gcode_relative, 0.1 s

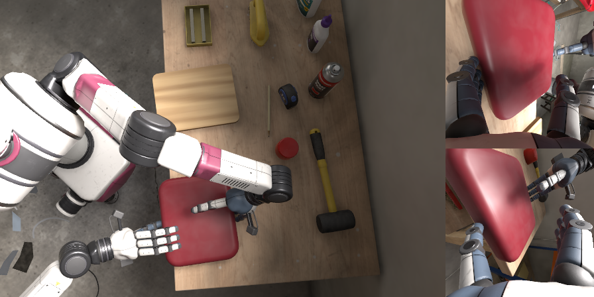R 592 76 88, 50 76 -41, 46 17 87, 126, tips 0 -76 145, 23 74 147, 0 74 147, -23 74 147. L 668 215 71, -27 -62 -74, -63 -47 62, 126, tips 0 76 145, 23 -75 146, 0 -75 146, -23 -75 146. Camera 654 243 1009, -10 12 -99, 76 65 0

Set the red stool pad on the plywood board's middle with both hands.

T2 G91 G1 X-0.5 Y-0.4 Z-0.6
